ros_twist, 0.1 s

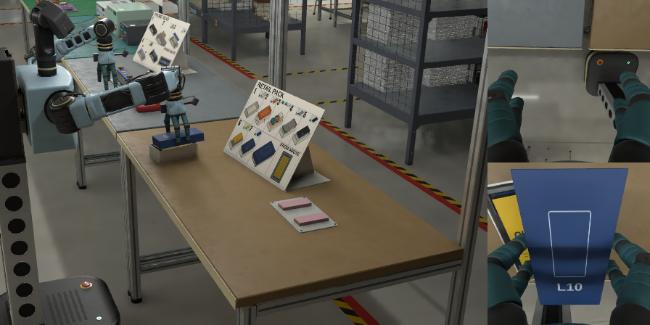R 483 -53 101, 6 -9 -99, 4 -100 9, 86, tips 19 -50 131, 19 52 131, -19 52 132, -19 -50 131. L 330 387 197, 0 0 -100, 0 -100 0, 112, tips 19 66 131, 19 -66 131, -19 -66 131, -19 66 131. Base. Camera -232 -2322 962, 37 85 -38, 92 -39 1

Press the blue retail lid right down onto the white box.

right_twist: {linear: {x: -0.003, y: 0.111, z: -0.033}, angular: {x: -0.04, y: 0.06, z: 0.28}}
right_gripper: {position: 0.071}
right_thumb: {thumb_x: 0.000, thumb_y: 0.000, thumb_z: 0.000}
right_index: {index_x: 0.000, index_y: 0.000, index_z: 0.000}
right_middle: {middle_x: 0.000, middle_y: 0.000, middle_z: 0.000}
right_ring: {ring_x: 0.000, ring_y: 0.000, ring_z: 0.000}
left_twist: {linear: {x: 0.000, y: 0.000, z: 0.000}, angular: {x: 0.00, y: 0.00, z: 0.00}}
left_gripper: {position: 0.112}
left_thumb: {thumb_x: 0.000, thumb_y: 0.000, thumb_z: 0.000}
left_index: {index_x: 0.000, index_y: 0.000, index_z: 0.000}
left_middle: {middle_x: 0.000, middle_y: 0.000, middle_z: 0.000}
left_ring: {ring_x: 0.000, ring_y: 0.000, ring_z: 0.000}
cmd_vel: {linear: {x: 0.000, y: 0.000}, angular: {z: 0.00}}
